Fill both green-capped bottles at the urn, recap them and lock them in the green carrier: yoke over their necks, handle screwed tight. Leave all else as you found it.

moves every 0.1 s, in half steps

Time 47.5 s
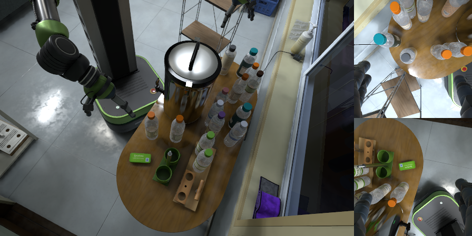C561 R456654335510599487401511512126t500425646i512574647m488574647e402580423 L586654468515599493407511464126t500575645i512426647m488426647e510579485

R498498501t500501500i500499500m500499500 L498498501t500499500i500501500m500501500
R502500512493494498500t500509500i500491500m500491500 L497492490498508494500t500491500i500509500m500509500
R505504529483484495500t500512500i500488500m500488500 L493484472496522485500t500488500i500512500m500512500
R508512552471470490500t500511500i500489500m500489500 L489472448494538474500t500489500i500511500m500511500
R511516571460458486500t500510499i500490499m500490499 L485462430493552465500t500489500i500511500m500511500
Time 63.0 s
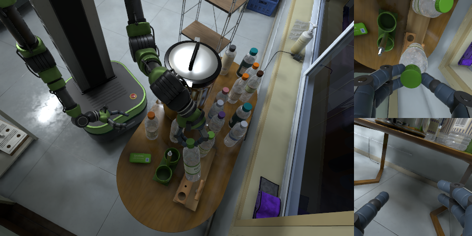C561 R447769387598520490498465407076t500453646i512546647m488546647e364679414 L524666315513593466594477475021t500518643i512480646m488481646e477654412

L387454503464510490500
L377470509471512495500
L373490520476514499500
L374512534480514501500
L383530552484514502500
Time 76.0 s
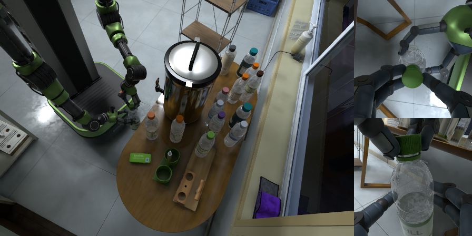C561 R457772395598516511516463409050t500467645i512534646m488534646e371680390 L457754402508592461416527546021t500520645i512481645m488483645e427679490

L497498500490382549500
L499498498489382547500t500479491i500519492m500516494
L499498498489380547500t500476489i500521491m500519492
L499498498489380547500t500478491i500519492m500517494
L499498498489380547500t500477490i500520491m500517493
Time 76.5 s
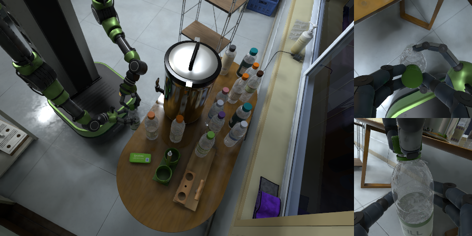C561 R457772395598516511516463408050t500467645i512534646m488534646e371680390 L457754402509592463413490453021t500520644i512481645m488482645e420678497

L502498499489382547500t500480492i500518492m500515494
L502498499489382547500t500478491i500520492m500518493
Rt500514497i500486497m500486497 L502498499489384544500t500476490i500522491
L500498500490402536500m500519492
L500498500491424527500
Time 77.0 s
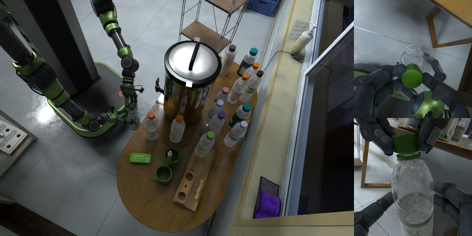C561 R457772395598516511517463408050t500467645i512534646m488534646e371680390 L457753402509593465482467407020t500519644i512481645m488482645e417675507

L501500502495440522500
L501500502496446521500t500482493i500518493m500514495
L500498500497456515500t500484494i500515494m500512495
L499498498496474508500
hold
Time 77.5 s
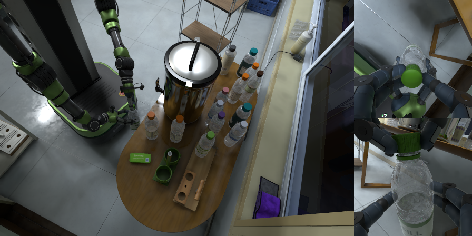C561 R457772395598516511517463409050t500467645i512534646m488534646e371680390 L457753402509593465516464408021t500520644i512481645m488482645e420674511

hold
hold
Lt500488496i500512496m500510497
Lt500496499i500504499m500503499
Lt500501500i500499500m500499500
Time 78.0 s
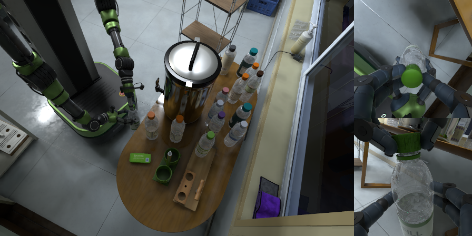C561 R457772395598516511517463408050t500467645i512534646m488534646e371680390 L457753402509593465516464408022t500520645i512480646m488481646e420674511

Lt500502500i500498500m500498500
Lt500502500i500498500m500498500
hold
L500500500500502500500t500503500i500497500m500497500
L498500501501514494500t500505500i500495500m500495500
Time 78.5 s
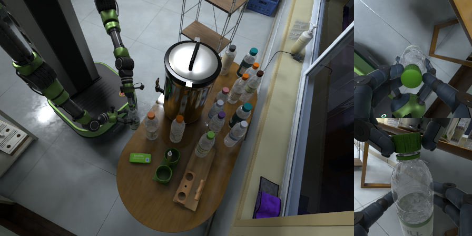C561 R457772395598516511516463409050t500467645i512534646m488534646e371680390 L457753402509593465516464408029t500524645i512477646m488478646e420674511

L497498502503530488500m500495501
L497498502505554478500t500504501m500496501
L498498501505574471500
L499498498505592465500
L499498498506606459500i500500501m500499500
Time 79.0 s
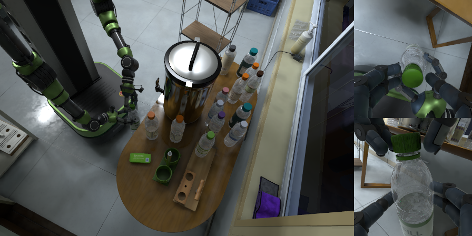C561 R457772395598516511516463409050t500467645i512534646m488534646e371680390 L457753402510593464466469411038t500528646i512473646m488473647e417674507

L499496498508614455500
L500498503510618451500
L500500503510620451500
L501502504511620453500
L502502503513620452500
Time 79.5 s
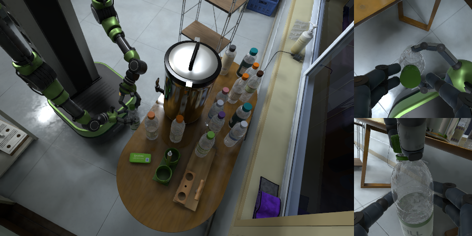C561 R457772395598516511516463409050t500467645i512534646m488534646e371680390 L457753402510591460407494464039t500528646i512473647m488473647e420677497

L502500503513620452500
L502500503513620452500
L502500503513620452500
L502500503513620452500
L503500500511620450500
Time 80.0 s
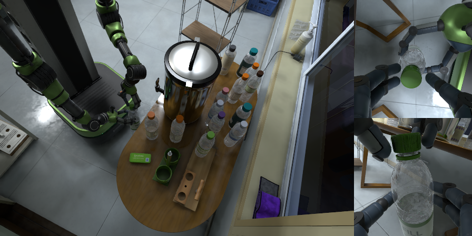C561 R457772395598516511516463409050t500467645i512534646m488534646e371680390 L457754403507591460424531557038t500528646i512473647m488473647e427679490

L503498500511618450500
L502498499511618450500
L501498502511618450500
L502498499510618451500
L500498500510618451500
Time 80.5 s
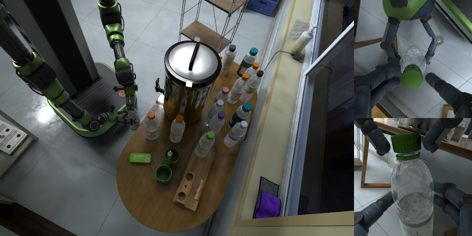C561 R457772395598516511516463409050t500467645i512534646m488534646e371680390 L458753402505592461509539592038t500528646i512473647m488473647e430679489

L500498500510618451500
L500498500511620450500
L502498499510620451500
L500498500510620451500
L500498500510618451500
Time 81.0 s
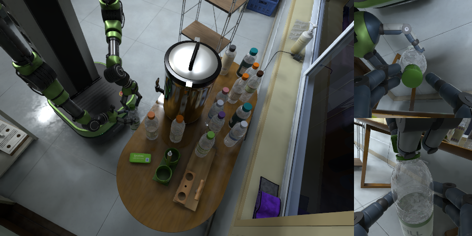C561 R457772395598516511516463409050t500467645i512534646m488534646e371680390 L458753402504593464587514547038t500528646i512473647m488473647e431678496

L499498498508618450500
L499498498507618451500
L497498500506600459500
L497500502504564473500
L498500501
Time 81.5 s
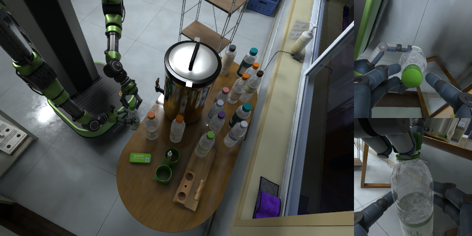C561 R457772395598516511516463409050t500467645i512534646m488534646e371680390 L458753402506594465596485478038t500528646i512473647m488473647e431676506

hold
Lt500492500i500508500m500508500
Lt500497499i500502499m500502499
Lt500489497i500509498m500509498
Lt500495500i500506500m500505500
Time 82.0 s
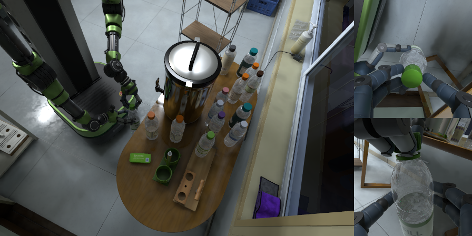C561 R457772395598516511516463409050t500467645i512534646m488534646e371680390 L458753402507593465596485477026t500522644i512478646m488479645e430676507

Lt500497501i500504501m500503501
Lt500499500i500501499m500500501
Lt500488495i500509496m500508497
Lt500477489i500517493m500516493
L500500500498482507500t500474487i500521492m500519492
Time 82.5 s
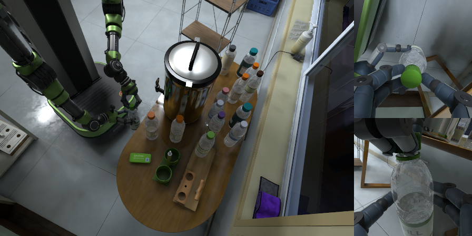C561 R457772395598516511516463409050t500467645i512534646m488534646e371680390 L458753402506593465596485478022t500519644i512479646m488481646e430676507

L500498500496442524500t500475488i500522492m500520492
L500498503493406539500
L498498501489382547500
L500498503490376549500
L500498503492374550500
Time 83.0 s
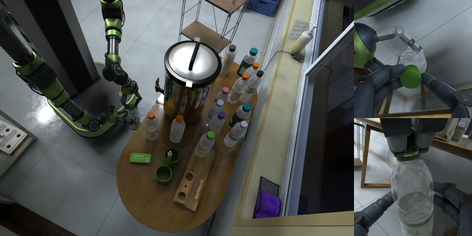C561 R457772395598516511516463408050t500467645i512534646m488534646e371680390 L458753402505593463587514547021t500518643i512480646m488481646e431678499

L498498501492374550500
L498498501492374550500
L498498501492374550500
L498498501491374553500
L497498502491374553500
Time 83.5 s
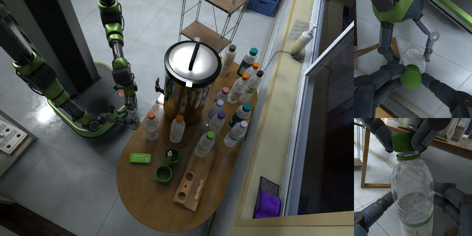C561 R457772395598516511517463408050t500467645i512534646m488534646e371680390 L457753403506592461505539592021t500518644i512480646m488481646e430679490

L497498502490376552500
L496496501490376552500
L497496500490376552500
L497496500490376552500
L498498501490376552500
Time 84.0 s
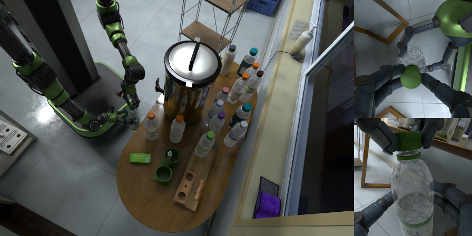C561 R457772395598516511517463408050t500467645i512534646m488534646e371680390 L457753403508591460419529551021t500518644i512480646m488481646e427679490

L497496500490376552500
L497496500490374552500
L497496500489376550500
L499496498487376551500
L499496498487376551500
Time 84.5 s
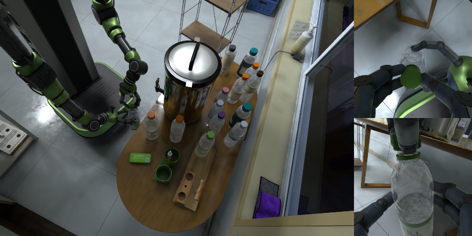C561 R457772395598516511517463408050t500467645i512534646m488534646e371680390 L457753402509592462408493461021t500518643i512480646m488481646e421678496

L500496500489374550500
L498498501489374550500
L498498501487374548500
L501498502488388543500
L501496502492416532500t500477490m500521492
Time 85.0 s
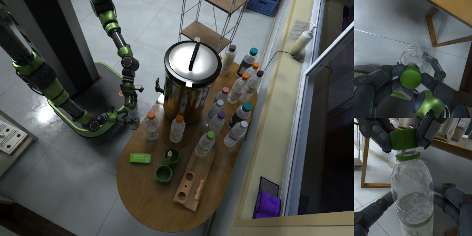C561 R457772395598516511516463409050t500467645i512534646m488534646e371680390 L457753402509593464480467408021t500518643i512480646m488481646e416674507

L501498502493442521500
L500498500496458514500
L498500501497462512500
L500498500497464512500
L500498500496464514500
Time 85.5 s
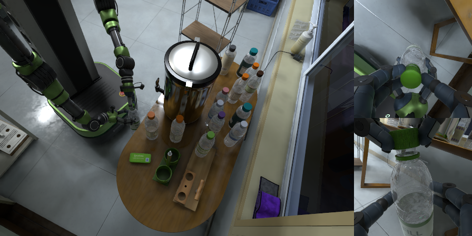C561 R457772395598516511516463409050t500467645i512534646m488534646e371680390 L457752402509593465514464408021t500519644i512480646m488481646e419673511

L500494500496472511500
L497490502
L498488504
hold
hold
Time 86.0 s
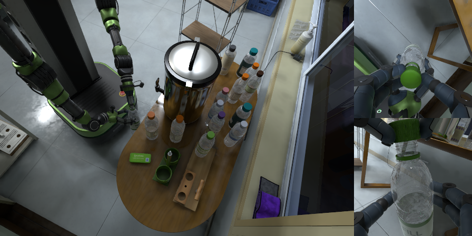C561 R457772395598516511516463409050t500467645i512534646m488534646e371680390 L457751403509593464525463410021t500519644i512480646m488481646e420673513

hold
L497474510
R501498502 L499448518502502496500
R510494513507498505500 L513420523506512488500
R520490525513496510500 L526408520508520478500
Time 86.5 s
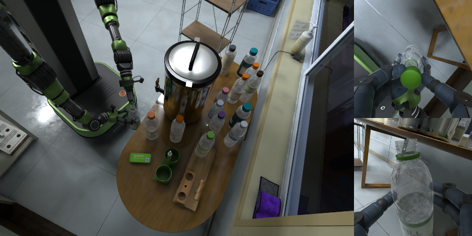C561 R458771396598517512517465408050t500467645i512534646m488534646e371680390 L458742406511593466520464409021t500519644i512480646m488481646e418671517

R535484541521494517500 L535400518512528473500
R544480552527492522500 L537398514513532469500
R549476558533492525500 L537398514513532469500
R551474561534490527500 L538400513513532469500
R551474561534490527500 L540402514513532469500
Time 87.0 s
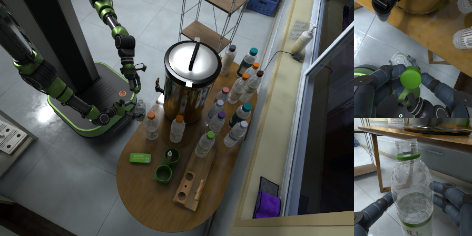C561 R467768406594528521525486404050t500467645i512534646m488534646e371680392 L466722409523592470494470405021t500519644i512480646m488481646e411669517

R553476560533490525500 L542408515513532469500
R553476560533490525500 L547418517513532469500
R553476560533490525500 L553428519513532469500
R551474554532492523500 L562444523515532468500
R546474545526492520500 L570460523515532468500
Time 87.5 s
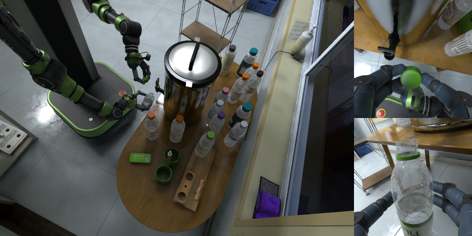C561 R479763420585539536532518407050t500467645i512534646m488534646e382678391 L478704413539587471463487408021t500519644i512480646m488481646e407671510

R541472526518494513500 L580480526513530469500
R535470508 L586496524510528471500
R523478500 L581508512509520480500
L567512498506510488500
L542510492m500521491
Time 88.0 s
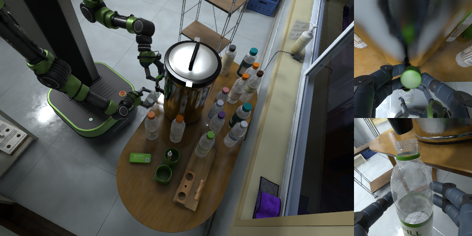C561 R485758422582541540533525409050t500467645i512534646m488534646e387677391 L495704415549582470448500415021t500519644i512480646m488481646e408675497

hold
hold
hold
hold
hold
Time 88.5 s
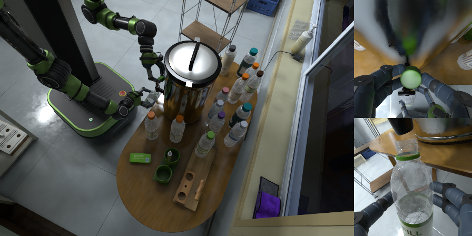C561 R485758422582540540533525409050t500467645i512534646m488534646e387677391 L497705415549582470448500415021t500519644i512480646m488481646e410676496

R497498500
hold
hold
hold
R500500500501500502500 L496516501
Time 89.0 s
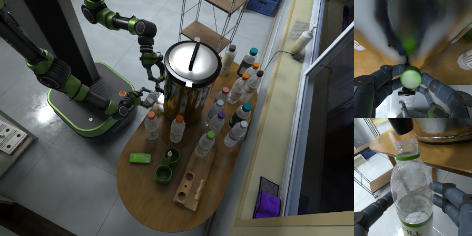C561 R485758422582540540533525409050t500467645i512534646m488534646e387677391 L497705415549582470448500415021t500519644i512480646m488481646e410676496

R502500499500500503500 L494532502
L494542502
R500498500 L493536503
L482522507
L469508512
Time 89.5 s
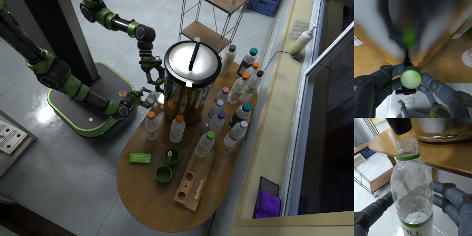C561 R485758422582542540532525409050t500467645i512534646m488534646e387677391 L495712416549582470448500415021t500519644i512480646m488481646e408675497

L461502516
L460504517
L464508516
L466512515
L470516514
